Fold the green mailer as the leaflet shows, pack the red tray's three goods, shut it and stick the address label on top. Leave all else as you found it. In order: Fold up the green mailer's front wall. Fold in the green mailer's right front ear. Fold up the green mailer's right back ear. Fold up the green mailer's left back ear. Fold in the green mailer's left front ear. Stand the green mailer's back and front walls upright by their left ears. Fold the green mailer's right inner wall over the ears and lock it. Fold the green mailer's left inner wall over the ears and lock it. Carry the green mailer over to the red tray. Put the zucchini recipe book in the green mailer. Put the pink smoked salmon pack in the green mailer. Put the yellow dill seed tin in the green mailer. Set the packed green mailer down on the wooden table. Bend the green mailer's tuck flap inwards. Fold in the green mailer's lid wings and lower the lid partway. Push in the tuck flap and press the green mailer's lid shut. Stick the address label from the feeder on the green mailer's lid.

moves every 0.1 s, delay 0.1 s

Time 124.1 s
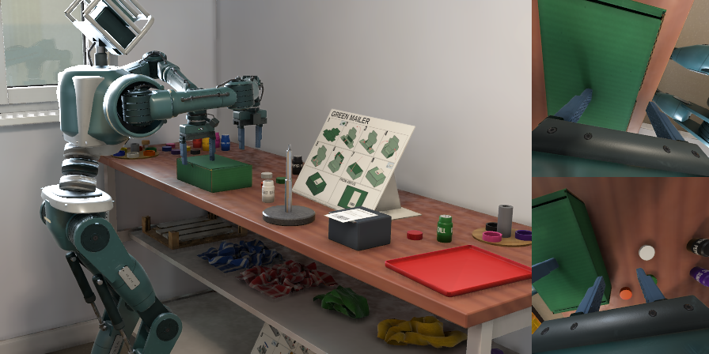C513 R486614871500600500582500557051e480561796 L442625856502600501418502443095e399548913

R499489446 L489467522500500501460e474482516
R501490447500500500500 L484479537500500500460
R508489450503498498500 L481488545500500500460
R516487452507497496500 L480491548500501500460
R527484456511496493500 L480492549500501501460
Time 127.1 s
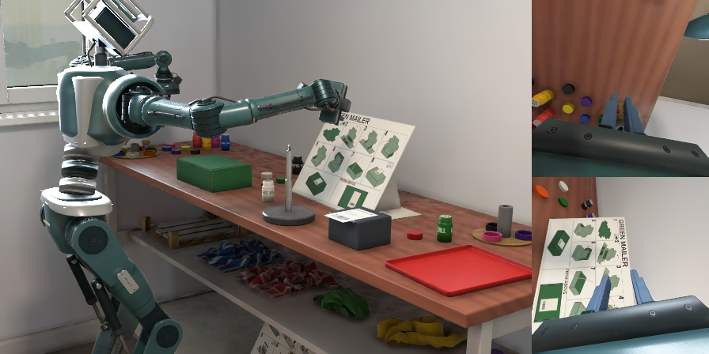C513 R554569768534532589524406524035e464567703 L401599949500600500416500446013e329555930

B486475489
B484472487
B482469485
B481467484
B480465484
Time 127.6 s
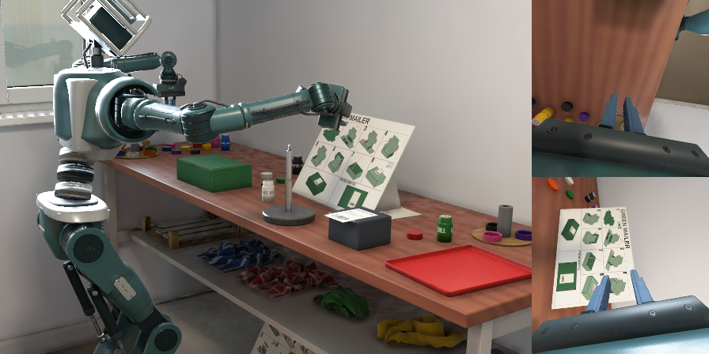C513 R553569743538531587525406523035e459566682 L408599931500600500413500450013e336555915

B479464484
B479464483
B479464483
B479465483
B480467484
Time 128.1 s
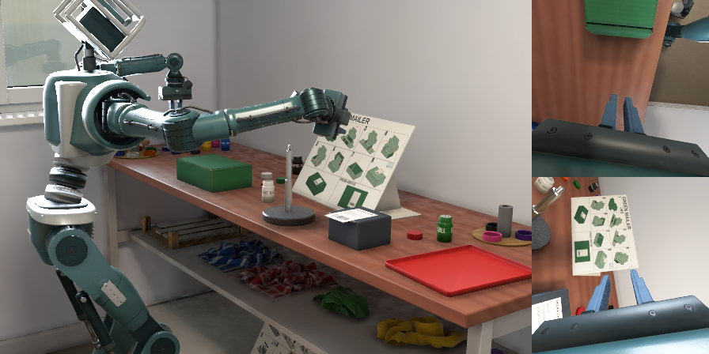C513 R550569709544531584526406522035e452566654 L417599905500600500410500456013e344555894

B482469486
B484472487
B486475488
B488479490
B490483492
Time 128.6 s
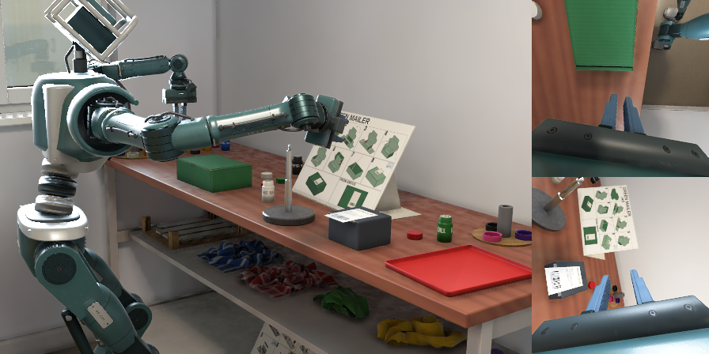C513 R545569679548531582527406520035e445567630 L424599883500600500408500461013e350555876

B493488494
B496492496
hold
hold
hold
